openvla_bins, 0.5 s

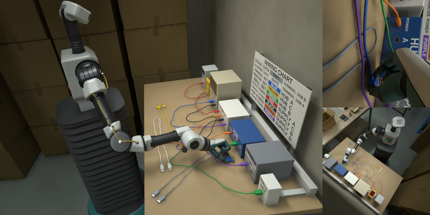R 316 246 1062, 67 74 0, 55 -50 67, 4, tips 15 34 125, 15 63 127, 7 43 74, -10 40 66, -22 39 59. Base. Camera 1658, -10 -84 -53

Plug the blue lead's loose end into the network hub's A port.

128 128 128 128 128 128 0 131 147 119 131 110 118 128 128 123 128 128 124 129 129 124 128 128 128
